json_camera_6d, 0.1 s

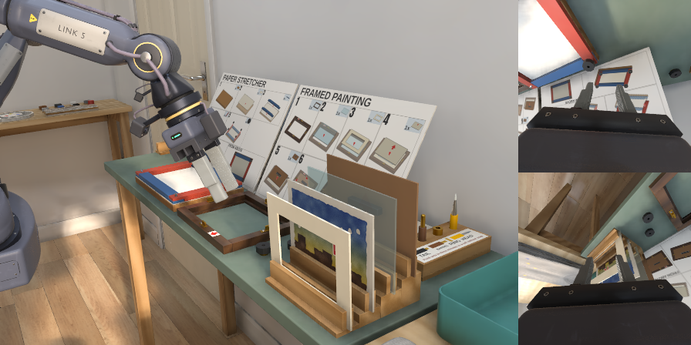R -55 24 774, 45 88 16, 27 -31 91, 42. L -209 -138 1477, 46 84 28, -2 -31 95, 42. Base. Camera 440, -5 -95 -31
{"right": {"position": [-0.055, 0.024, 0.774], "rotation": [-0.850, 0.370, 0.375, 0.269, -0.308, 0.913], "gripper": 0.042}, "left": {"position": [-0.209, -0.138, 1.477], "rotation": [-0.889, 0.440, 0.127, -0.015, -0.306, 0.952], "gripper": 0.042}, "base": [0.000, 0.000, 0.000]}

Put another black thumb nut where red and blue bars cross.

{"right": {"position": [-0.055, 0.024, 0.774], "rotation": [-0.850, 0.371, 0.375, 0.269, -0.307, 0.913], "gripper": 0.042}, "left": {"position": [-0.206, -0.175, 1.510], "rotation": [-0.883, 0.422, 0.204, 0.072, -0.309, 0.948], "gripper": 0.042}, "base": [0.000, 0.000, 0.000]}
